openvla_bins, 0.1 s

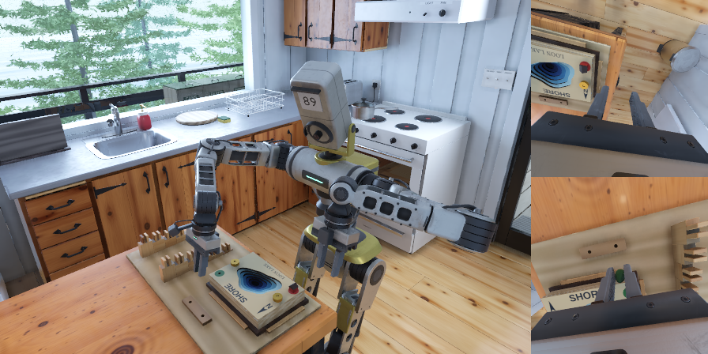R -189 267 1082, -13 95 29, -64 -30 71, 17. L 159 230 960, -13 95 29, 63 31 -71, 38. Base. Camera 802, -3 -91 -42

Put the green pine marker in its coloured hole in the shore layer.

137 127 137 128 128 128 0 128 128 128 128 128 128 87 128 128 128
